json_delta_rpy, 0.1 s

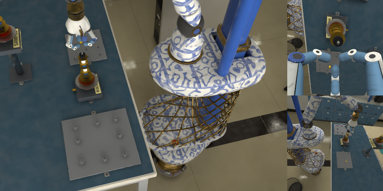R 512 -15 1052, 1 1 -100, 92 -38 1, 21, tips 0 -18 131, 16 8 131, -17 10 132. Base. Camera 530 942 2028, -17 -55 -82, -97 25 3

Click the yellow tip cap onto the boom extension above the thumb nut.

{"arm": {"position": {"x": -0.9, "y": -20.1, "z": -7.2}, "rotation": {"roll": 0.0, "pitch": -0.1, "yaw": 3.7}, "grip": 0.16}}
